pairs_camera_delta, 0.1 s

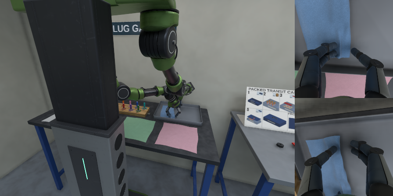R 266 74 1297, -9 80 59, 96 23 -17, 33, tips 0 -26 146, 12 24 147, -12 25 147. L 210 142 1129, 4 85 53, 96 12 -25, 34, tips 0 26 145, 12 -25 147, -12 -25 147. Base. Camera 577, 1 -93 -38

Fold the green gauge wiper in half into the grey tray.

R: position x=+11 y=-3 z=-5 grip=+1 thumb thumb_x=+0 thumb_y=+0 thumb_z=+0 index index_x=+0 index_y=+0 index_z=+0 middle middle_x=+0 middle_y=-1 middle_z=+0 | L: position x=+11 y=-3 z=-6 thumb thumb_x=+0 thumb_y=-1 thumb_z=+0 index index_x=+0 index_y=+0 index_z=+0 middle middle_x=+0 middle_y=+0 middle_z=+0 | base forward=+0 left=+0 turn_left=+0.0
